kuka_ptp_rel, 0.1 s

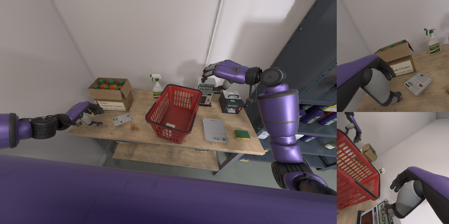R joints 33 22 -10 111 59 -70 -39, 830 -207 1223, 53 25 -81, 34 81 48, 72, tips 27 33 217, 37 131 220, 7 131 219, -22 132 213, -48 135 191. L joints 17 97 -55 130 -11 -37 124, 604 590 1018, 37 -18 -91, -90 -30 -30, 69, tips 26 -34 217, 36 -130 219, 7 -130 219, -22 -132 213, -48 -134 191. Torso joints 636. Camera 116 9 1673, 68 8 -73, 11 -99 0

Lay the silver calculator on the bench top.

R: PTP_REL {A1 0.19, A2 0.21, A3 -0.11, A4 -0.16, A5 1.85, A6 -1.18, A7 0.26}
R: GRIP(72.1)
L: PTP_REL {A1 0.00, A2 -0.02, A3 0.03, A4 0.03, A5 0.07, A6 -0.05, A7 -0.08}
L: GRIP(97.2)
L: SET_thumb({thumb_x 0.0, thumb_y 8.0, thumb_z 0.0})
L: SET_index({index_x 0.0, index_y -8.0, index_z 0.0})
L: SET_middle({middle_x 0.0, middle_y -8.0, middle_z 0.0})
L: SET_ring({ring_x 0.0, ring_y -8.0, ring_z 0.0})
L: SET_little({little_x 1.0, little_y -3.0, little_z 0.0})
